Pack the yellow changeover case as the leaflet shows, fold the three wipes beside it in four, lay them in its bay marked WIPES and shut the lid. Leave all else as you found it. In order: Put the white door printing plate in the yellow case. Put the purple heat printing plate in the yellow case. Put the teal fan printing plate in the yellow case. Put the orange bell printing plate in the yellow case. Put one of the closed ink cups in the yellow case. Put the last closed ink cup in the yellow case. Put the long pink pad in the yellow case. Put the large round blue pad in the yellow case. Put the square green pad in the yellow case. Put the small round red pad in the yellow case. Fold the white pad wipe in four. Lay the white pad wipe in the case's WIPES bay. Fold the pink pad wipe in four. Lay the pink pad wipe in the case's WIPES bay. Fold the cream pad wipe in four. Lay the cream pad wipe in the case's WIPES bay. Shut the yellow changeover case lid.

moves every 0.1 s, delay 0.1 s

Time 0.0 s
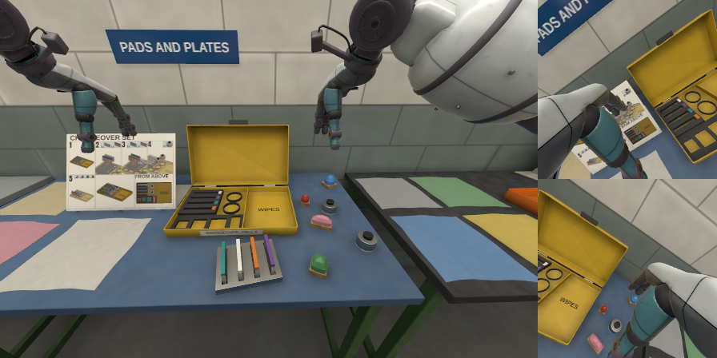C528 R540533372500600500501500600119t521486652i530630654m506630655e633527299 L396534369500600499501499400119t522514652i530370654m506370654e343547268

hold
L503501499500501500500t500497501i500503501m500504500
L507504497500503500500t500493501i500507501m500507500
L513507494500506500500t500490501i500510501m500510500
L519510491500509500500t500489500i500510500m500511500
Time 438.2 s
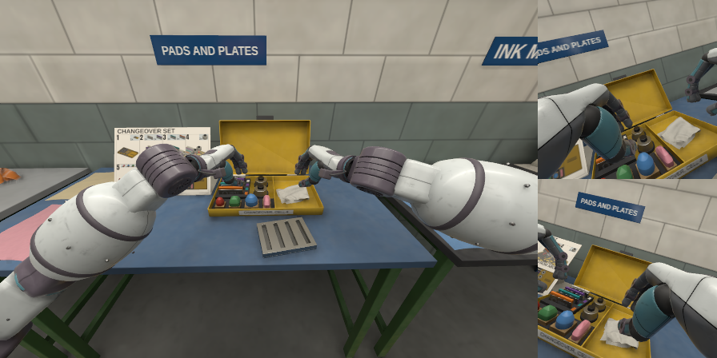C528 R528570382463581545494449586025t521535653i530580655m506581655e650559280 L477570382537581545494551414026t521465653i530419654m506419654e372600283

B494531500
B493532500
B493533500
B493534500
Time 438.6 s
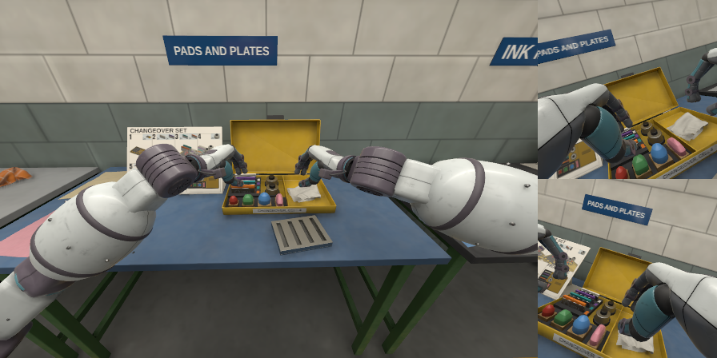C528 R528570382463581545494449586025t521535653i530580655m506581655e650559280 L477570382537581545494551414026t521465653i530419654m506419654e372600283

B493535500
B493536500
B493537500
B492538500
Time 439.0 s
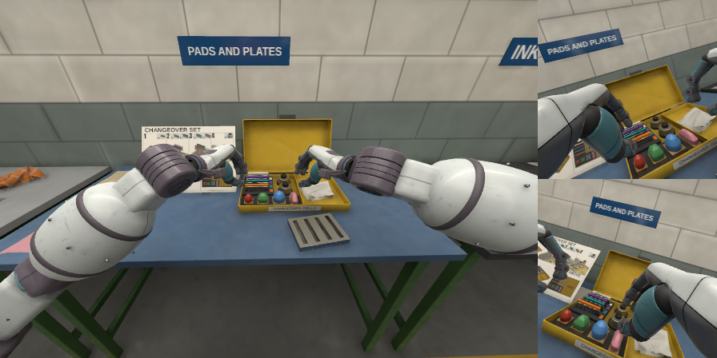C528 R528570382463581545494449586025t521535653i530580655m506581655e648559280 L477570382537581545494551414026t521465653i530419654m506419654e370600283

B492539499
B492540499
B492540500
B492540500
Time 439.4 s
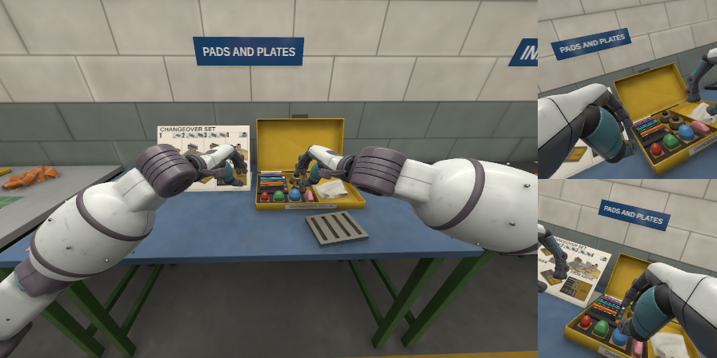C528 R528570382463581545494449586025t521535653i530580655m506581655e648559280 L477570382537581545494551414026t521465653i530419654m506419654e369600282

B492541500
B492541500
B492541500
B491542500
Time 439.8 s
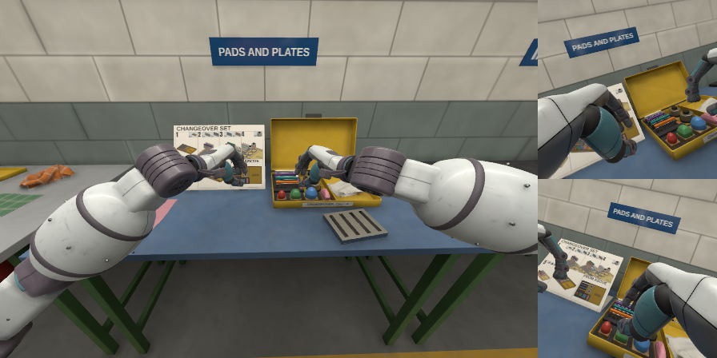C528 R528570382463581545494449586025t521535653i530580655m506581655e648559280 L477570382537581545494551414026t521465653i530419654m506419654e369600282

B491542500
B491542500
B492542499
B492542499
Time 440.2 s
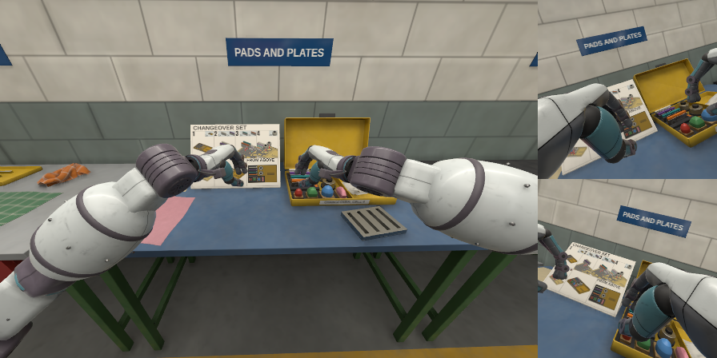C528 R528570382463581545494449586025t521535653i530580655m506581655e648559280 L477570382537581545494551414026t521465653i530419654m506419654e369600283

B492542500
B491542500
B491542500
B492541500
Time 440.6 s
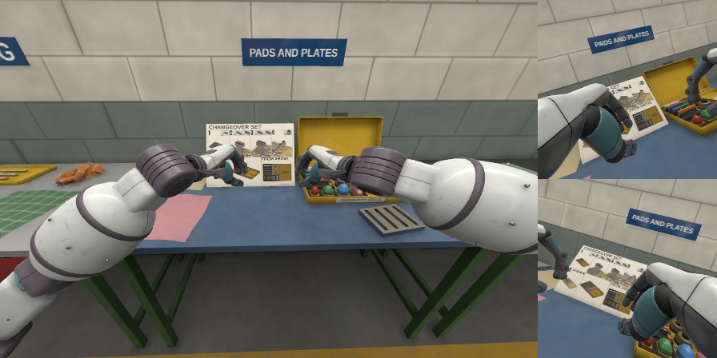C528 R528570382463581545494449586025t521535653i530580655m506581655e650559280 L477570382537581545494551414026t521465653i530419654m506419654e372600283

B492541500
B492540500
B492540499
B492539500
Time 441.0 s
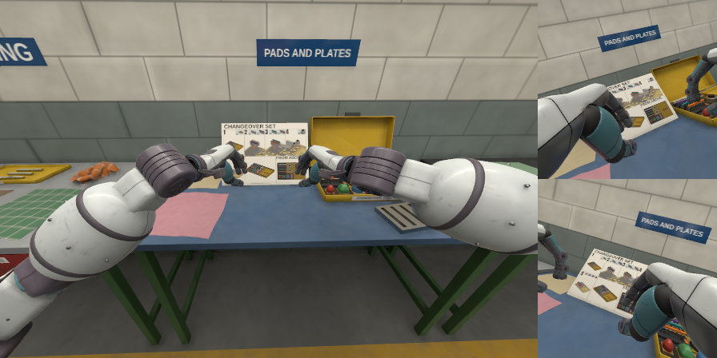C528 R528570382463581545494449586025t521535653i530580655m506581655e650559280 L477570382537581545494551414026t521465653i530419654m506419654e372600283

B492539500
B493538500
B493537499
B493536500
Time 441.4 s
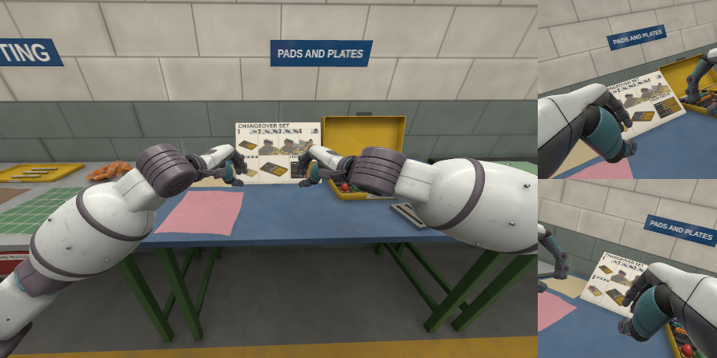C528 R528570382463581545494449586025t521535653i530580655m506581655e649559280 L477570382537581545494551414026t521465653i530419654m506419654e370600283

B493535500
B493534500
B493533500
B493532500
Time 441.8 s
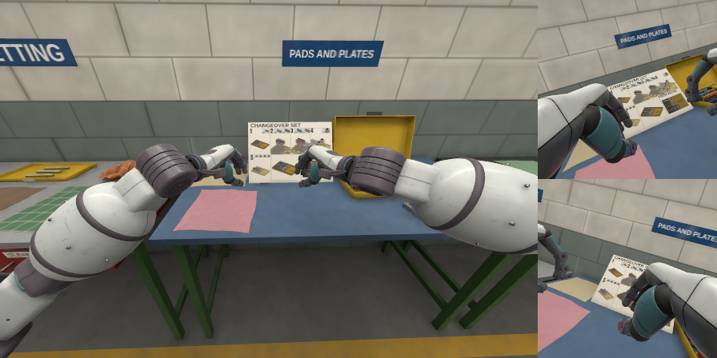C528 R528570382463581545494449586025t521535653i530580655m506581655e649559280 L477570382537581545494551414026t521465653i530419654m506419654e370600283

B494531500
B494529500
B494528500
B495527499
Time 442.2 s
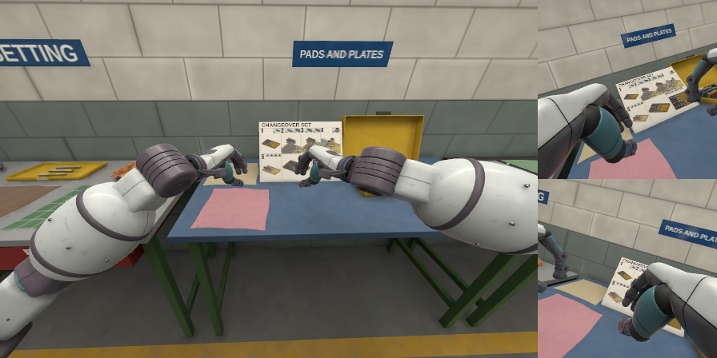C528 R528570382463581545494449586025t521535653i530580655m506581655e649559280 L477570382537581545494551414026t521465653i530419654m506419654e370600282

B495526499
B495524500
B495523500
B496521500
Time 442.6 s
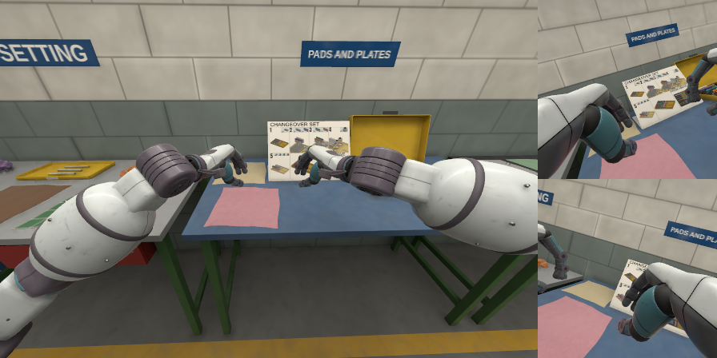C528 R528570382463581545494449586025t521535653i530580655m506581655e651559280 L477570382537581545494551414026t521465653i530419654m506419654e372600283

B496519500
B496518500
B497517500
B497515500
